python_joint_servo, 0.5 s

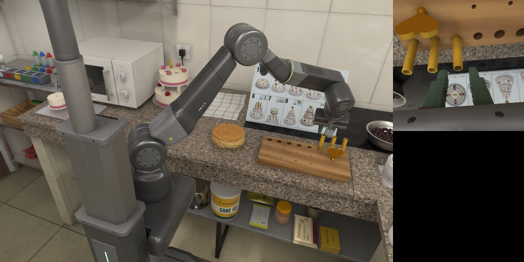R joints 56 52 55 29 59 -68, 480 -552 133, 50 0 -86, -1 100 0, 28. Torso joints 484. Base. Camera -577 -417 743, 78 30 -54, 35 -94 -1
arm.servo_j([0.971, 0.903, 0.961, 0.509, 1.024, -1.191])
arm.gripper.move(0.028)
torso.move(0.484)
base.move(0.000, 0.000, 0.000)

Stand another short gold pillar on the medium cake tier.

arm.servo_j([0.944, 0.974, 0.945, 0.521, 0.963, -1.197])
